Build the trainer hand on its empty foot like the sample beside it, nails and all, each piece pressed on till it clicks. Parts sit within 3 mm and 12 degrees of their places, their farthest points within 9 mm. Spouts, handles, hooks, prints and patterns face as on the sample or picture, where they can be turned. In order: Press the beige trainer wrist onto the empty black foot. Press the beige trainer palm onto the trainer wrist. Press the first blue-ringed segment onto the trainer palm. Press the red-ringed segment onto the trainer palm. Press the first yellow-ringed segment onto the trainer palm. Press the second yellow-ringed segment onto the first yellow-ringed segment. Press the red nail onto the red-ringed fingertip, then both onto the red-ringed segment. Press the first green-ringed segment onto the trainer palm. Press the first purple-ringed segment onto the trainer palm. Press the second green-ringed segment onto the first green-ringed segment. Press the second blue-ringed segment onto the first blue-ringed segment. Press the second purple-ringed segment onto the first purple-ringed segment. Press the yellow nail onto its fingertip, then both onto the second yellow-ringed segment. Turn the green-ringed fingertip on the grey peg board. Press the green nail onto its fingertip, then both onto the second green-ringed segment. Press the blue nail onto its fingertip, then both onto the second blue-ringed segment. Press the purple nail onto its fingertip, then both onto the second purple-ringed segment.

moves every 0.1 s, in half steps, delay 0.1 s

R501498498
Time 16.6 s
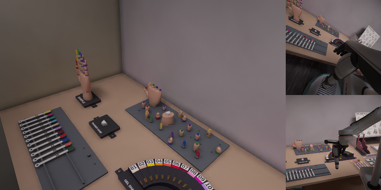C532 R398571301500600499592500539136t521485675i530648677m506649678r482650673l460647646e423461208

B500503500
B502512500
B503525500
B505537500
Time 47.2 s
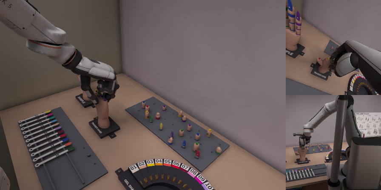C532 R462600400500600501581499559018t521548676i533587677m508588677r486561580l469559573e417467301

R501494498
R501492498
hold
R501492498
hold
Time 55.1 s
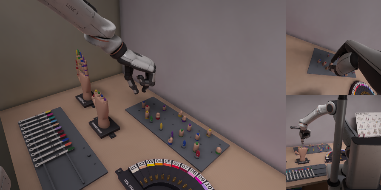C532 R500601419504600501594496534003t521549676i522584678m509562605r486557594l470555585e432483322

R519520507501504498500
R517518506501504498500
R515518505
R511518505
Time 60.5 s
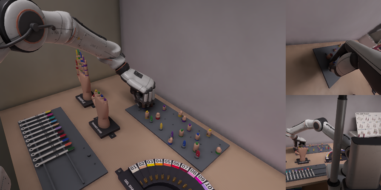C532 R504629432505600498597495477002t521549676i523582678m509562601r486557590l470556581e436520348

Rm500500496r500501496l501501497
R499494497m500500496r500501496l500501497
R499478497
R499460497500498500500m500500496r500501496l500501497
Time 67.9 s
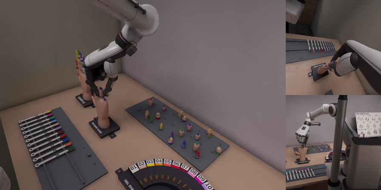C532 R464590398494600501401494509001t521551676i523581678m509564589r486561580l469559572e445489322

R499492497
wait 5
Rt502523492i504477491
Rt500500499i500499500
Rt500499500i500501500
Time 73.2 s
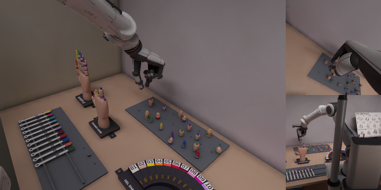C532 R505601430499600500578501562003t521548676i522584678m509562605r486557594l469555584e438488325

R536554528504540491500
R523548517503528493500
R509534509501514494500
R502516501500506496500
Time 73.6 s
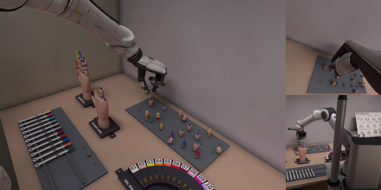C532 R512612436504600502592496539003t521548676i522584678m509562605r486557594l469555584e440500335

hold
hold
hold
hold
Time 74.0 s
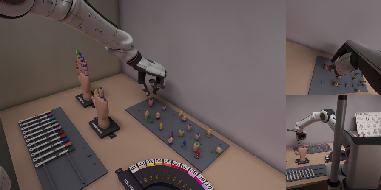C532 R513614437505600502593494536003t521548676i522584678m509562605r486557594l469555584e440502336

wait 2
R498506499500502500500
R498514499500504500500t500497500i499503500
R498524499500506500500t500494500i499506500
R501528498t500495500
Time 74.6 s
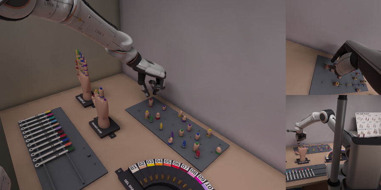C532 R513616437505600501593495535004t521548676i522585678m509562605r486557594l469555584e440503337

R501532498500502500500
R499532497
R498530499
R498526499
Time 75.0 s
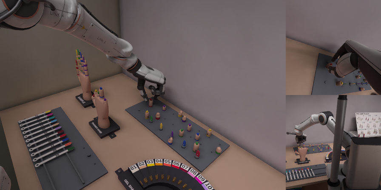C532 R513623437505600501594495533011t521543676i522589678m509562605r486557594l469555584e441507340

R499518497
R499514497t500503500i500498500
R499508497t500505500i500495500
R499504497
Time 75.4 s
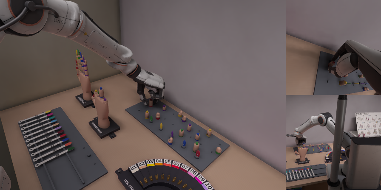C532 R513628437505600501594495533011t521544676i522589678m509562605r486557594l469555584e442510341

Rt500504500i500495500
Rt500501499i500498499
Rt500506498i501493498m500500498r500500498l501500498
Rt501512497i502488496m500499495r500500496l501501496
Rt501514496i502486496r500500496
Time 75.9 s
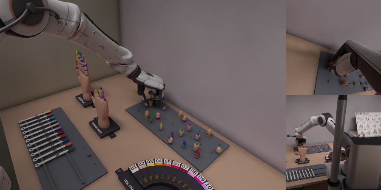C532 R513629437505600501594495533005t521547676i522585678m509562605r486557593l469555584e442511341

Rt501514496m500500495r500500496l501501496
Rt501514496m500500495r500500496l501501497
Rr500501496l501501497
R498494499m500500496r500501496l500501497
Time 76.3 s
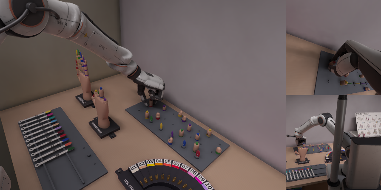C532 R513629437505600501594495533003t521548676i522584678m509562599r486557588l470557579e442511341

R499478497m500500496r500501496l500501497
R497460496502498501500
R483442490501486503500m500500496r499501496l500501497
R467434485498474504500
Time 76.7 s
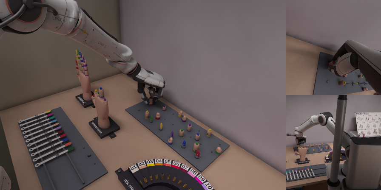C532 R512625437505600502594495533003t521548676i522584678m510562594r486558583l470558575e441508340

R459434483497462505500m500501497r499501497l500501498
R455446479495454506500m500502498r500502498
R459458479495454506500
R467468485497458507500
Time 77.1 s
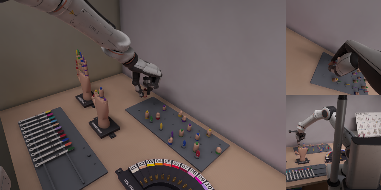C532 R504612433502600500582498557004t521548676i522584678m510563590r486559580l469559573e439494331

R475476488497462507500
R478480490497466505500
R480482491497466505500
R480484491496466505500
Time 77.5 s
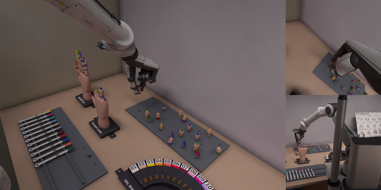C532 R498607431499600498562502578004t521548676i522584678m510564590r486560579l469559573e439488325

R480484491496466503500
R480482491498464504500
R478482490497458505500
R476482491497454505500
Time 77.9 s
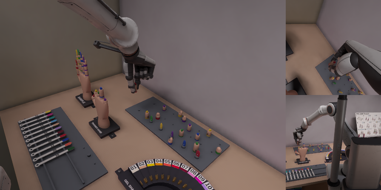C532 R493603429499600494539506592004t521548676i522584678m510564590r486560579l469559573e439486323

R474482490498450504500
R471480486499444502500
R468480487499440502500
R468478487499436502500
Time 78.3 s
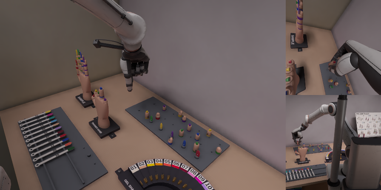C532 R488600427501600492501508600004t521548676i522584678m510564590r486560579l469559573e441486321

R467480485500434504500
R468480483502434505500
R466480482502436505500
R464480483502436505500
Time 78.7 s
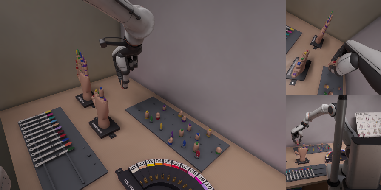C532 R481595425504600494454507589004t521548676i522584678m510564590r486560579l469559573e444489322

R460480481503434508500
R458480480502434510500
R453480478502436510500
R443478476502436510500
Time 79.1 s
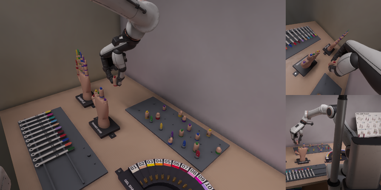C532 R473591421502600499417502556004t521548676i522584678m510564590r486560579l469559573e446493326

R436478472499440511500
R432484470498450510500
R436496472497462507500
R450510479497474505500
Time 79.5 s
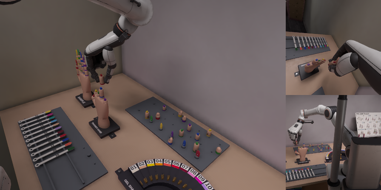C532 R459587416496600502401496516004t521548676i522584678m510564590r486560579l469559573e444495329

R469526486497486505500
R486536491498494504500
R495532496
R499516497497498501500
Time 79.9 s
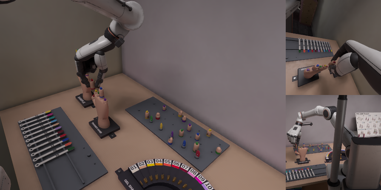C532 R452592413494600501400494503004t521548676i522584678m510564590r486560579l469559573e442496331

hold
hold
hold
hold
hold
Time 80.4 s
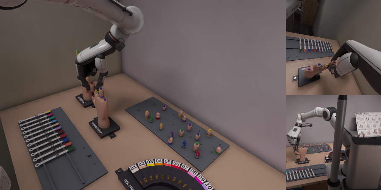C532 R452594413493600499400493502004t521548676i522584678m510564590r486560579l469559573e442498332

hold
R497502496503496499500
R497508496503492499500
R497510496503492499500
R499512497503494499500
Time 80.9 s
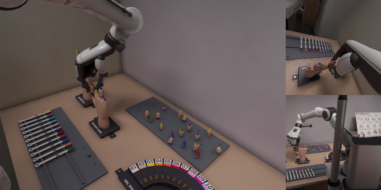C532 R452595413494600500400494498004t521548676i522584678m510564590r486560579l469559573e442498333

R499510497
R499508497
R498506499
R499506497
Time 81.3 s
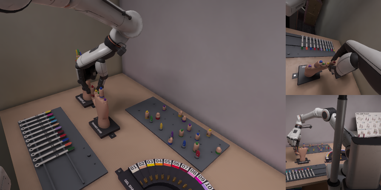C532 R452598413494600501400494496004t521548676i522584678m510564590r486560579l469559573e442499333

R499506497
R499506497
R499504497
hold
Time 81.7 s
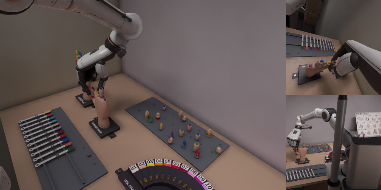C532 R452600413494600501400494496004t521548676i522584678m510564590r486560579l469559573e442500334

hold
R498502499t502518494i503482493r500501500
R498504499t504532488i506469487m499499501r500500501l501499501
R499508497t505543480i508459479
R499514497t505543480i507458479r499500500
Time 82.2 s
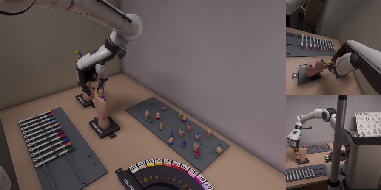C532 R452600413494600501400494496004t522549676i524583678m509564590r486561580l469559573e443500334

R499520497t506543480i505458478m500501499l500501499
R499526497
R496530498t506543481r500501499
R496532498
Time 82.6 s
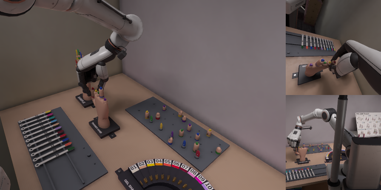C532 R452601413494600502400494497002t521550675i523583677m509564590r485560580l469559573e443501334

hold
R498532499
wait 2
R498522499
R496512498
R496504498
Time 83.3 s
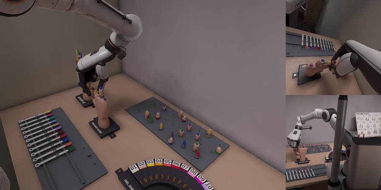C532 R452600413494600502400494496003t521550676i523583677m509564589r486561580l469560572e443501334

R498498499
R498494499
R498492499
hold
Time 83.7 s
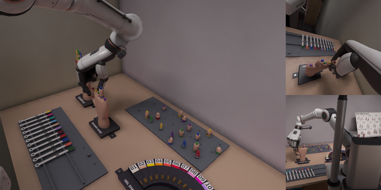C532 R452600413494600501400494496003t521549676i523583677m509564589r486561580l469560572e443500334

R496492498
hold
R498492499
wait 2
Rt503523492i504478491
Rt501500500i500499500
Rt500499500i500501500
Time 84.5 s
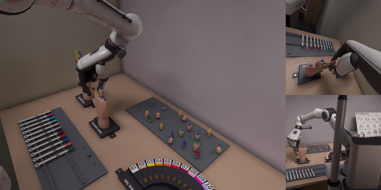C532 R452600413494600501400494496003t521549676i523583677m509564589r486561580l469560572e442500334

Rt500499500i499501500
Rt500499499i500502499
Rt500499499i500502499
Rt500496500i499506500m500498504r500497504l501497503
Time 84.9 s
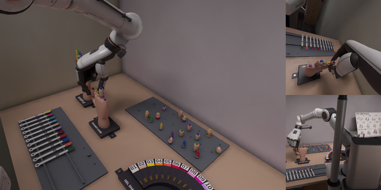C532 R452599413494600501400494496008t521546676i523585678m509564589r486561580l469560572e442500334

Rm500499505r500496505l500498504
Ri499503501m500498511r500498508l501497508
Rr500499505l501500505
Rm500501506r500500504l501500503
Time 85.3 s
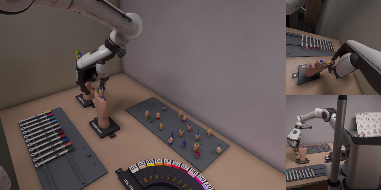C532 R452599413494600501400494496013t521542676i522591678m509562595r486557585l469557577e442500334

Rm500500503r500500503l501500502
Rm500500503r500500503l500500502
R499488497t501502500i500497499m500500504r500500505l501499504
R499468497t501510498i501490497m500500501r500500501l501499501
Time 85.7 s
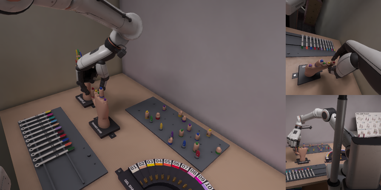C532 R452599413494600501400494496013t521542676i522591678m509561602r486557590l469556581e442500334

R499454497t500504500i500495500m500500502r500500503l501499502
R499448497t500502501i500499501
R505454498t500505499i500497499m500500501r500500501
R519468498500506500500t503525492i504477491m500500496r500501496l500501497
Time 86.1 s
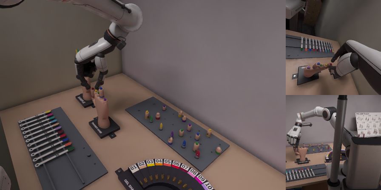C532 R452591413494600502400494496005t521547676i522586678m509561605r486557594l470555584e442497332

R538484498500514500500t500500501i500500501m499500500r499500500l500500501
R561498498500524500500t500504499i500498500m499500500r500500499l500500499
R574510497499538502500t501516494i502485494m500500497r500500497l500500498
R574516497499552502500t500494501i499505501m500500501r500500501l500500501
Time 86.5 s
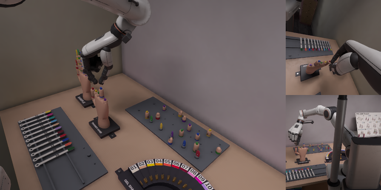C532 R460587413495600502400495507000t522554675i523580677m509561604r486557593l470556584e445497330

R567518498500562500500t499490503i498509503
R556518498501564498500m500500503r500500503
R548516496503564499500r500500501
R546516497504564497500l501500500
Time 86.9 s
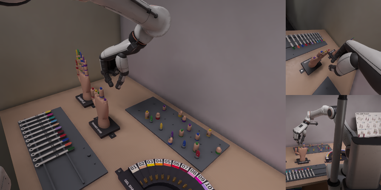C532 R475591414494600502413494548001t521550676i522583678m509562605r486557593l469555585e450495324

R543514498504564497500
R541516497503564499500
R542518495503564499500
R544520496502564496500
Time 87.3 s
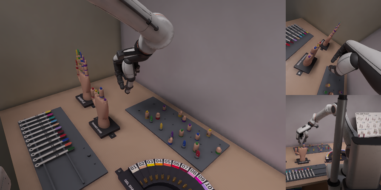C532 R485595414495600504445494583003t521549677i522584678m509562605r486557594l470555585e449487317

R547524498502564496500
R554530499502564496500
R556540498502558496500
R558550499502548496500
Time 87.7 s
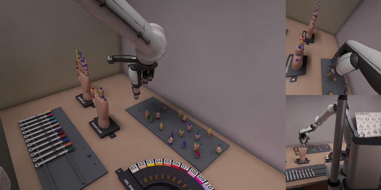C532 R496602414498600505491495599003t521549677i522584678m509562605r486557594l470555585e447484313

R549554499502536496500
R531548499502524496500
R512530497502512496500
R502512496
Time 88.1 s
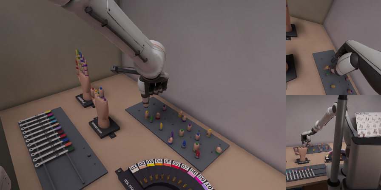C532 R507613414499600506519495598003t521549677i522584678m509562605r486557594l470555585e450488316

R499500497
hold
hold
hold
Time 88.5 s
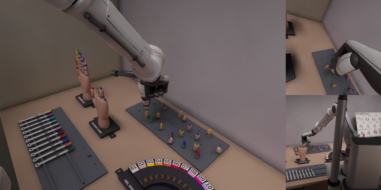C532 R507615414501600506520494598003t521549677i522584678m509562605r486557594l470555585e451488316

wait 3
R498506499
R500514500t500497500i499504500
R501522498497502501500t500496500i499505500
R501524498
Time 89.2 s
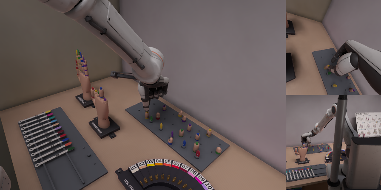C532 R508617414501600506520494598005t521547677i522585678m509562605r486557594l470555585e451489317

R499526497
R499528497
R499528497
R500522500
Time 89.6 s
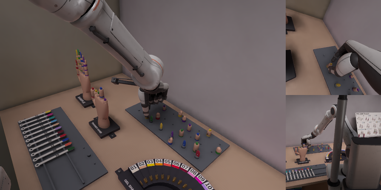C532 R508624414500600505521495598009t521545677i522588678m509562605r486557594l470555585e453492319

R499518497
R499512497t500503500i500499500
R499506497t500506500i500497500
R498502499
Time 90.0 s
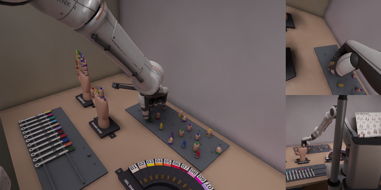C532 R508628414500600505521495598007t521546677i522587678m509562605r486557594l470555585e454495321

Rt500505500i500496500
R499500497t500501500i500499500
Rt501505498i501495498m500500499r500500499l500500499
Rt502511496i502489496m500499495r500500496l501500496
Rt501514495i502486495
